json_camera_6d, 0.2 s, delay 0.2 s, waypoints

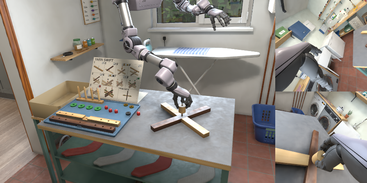R 250 83 1251, 7 91 40, 99 -11 8, 29, tips 15 25 124, 22 68 125, 5 70 125, -12 42 56, -28 39 51. L 561 -444 1517, 38 92 11, -22 -2 97, 96, tips 15 12 123, 26 -105 124, 5 -106 125, -16 -106 122, -40 -102 103. Base. Camera 691, -7 -91 -41
{"right": {"position": [0.250, 0.083, 1.251], "rotation": [-0.115, -0.393, 0.912, 0.991, -0.110, 0.078], "gripper": 0.029, "thumb": [0.015, 0.025, 0.124], "index": [0.022, 0.068, 0.125], "middle": [0.005, 0.070, 0.125], "ring": [-0.012, 0.042, 0.056], "little": [-0.028, 0.039, 0.051]}, "left": {"position": [0.561, -0.444, 1.517], "rotation": [-0.896, 0.398, -0.197, -0.223, -0.021, 0.975], "gripper": 0.096, "thumb": [0.015, 0.012, 0.123], "index": [0.026, -0.105, 0.124], "middle": [0.005, -0.106, 0.125], "ring": [-0.016, -0.106, 0.122], "little": [-0.040, -0.102, 0.103]}, "base": [0.000, 0.000, 0.000]}

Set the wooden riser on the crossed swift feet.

{"right": {"position": [0.251, 0.101, 1.259], "rotation": [-0.129, -0.390, 0.912, 0.989, -0.115, 0.091], "gripper": 0.015, "thumb": [0.018, 0.051, 0.115], "index": [0.021, 0.054, 0.121], "middle": [0.005, 0.056, 0.120], "ring": [-0.012, 0.042, 0.056], "little": [-0.027, 0.039, 0.052]}, "left": {"position": [0.561, -0.444, 1.517], "rotation": [-0.896, 0.397, -0.197, -0.223, -0.021, 0.975], "gripper": 0.096, "thumb": [0.015, 0.012, 0.123], "index": [0.026, -0.105, 0.124], "middle": [0.005, -0.106, 0.125], "ring": [-0.016, -0.106, 0.122], "little": [-0.040, -0.102, 0.103]}, "base": [0.000, 0.000, 0.000]}
